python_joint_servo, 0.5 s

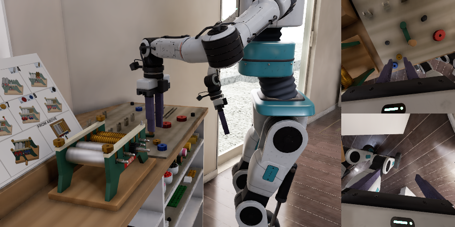R joints 55 57 -124 104 -111 40 -129, 163 -278 615, -30 14 -94, 4 -99 -16, 128. L joints 52 56 -67 108 68 -88 27, 415 277 823, 0 0 -100, -37 -93 0, 39. Torso joints 387. Base. Camera 215 1255 1175, 14 -94 -30, -99 -14 -2
right.servo_j([0.957, 0.998, -2.169, 1.816, -1.945, 0.693, -2.247])
right.gripper.move(0.128)
left.servo_j([0.907, 0.980, -1.165, 1.893, 1.183, -1.531, 0.466])
left.gripper.move(0.039)
torso.move(0.387)
base.move(0.000, 0.000, 0.000)

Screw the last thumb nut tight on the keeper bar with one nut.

left.servo_j([0.891, 0.967, -1.172, 1.893, 1.162, -1.521, 0.506])
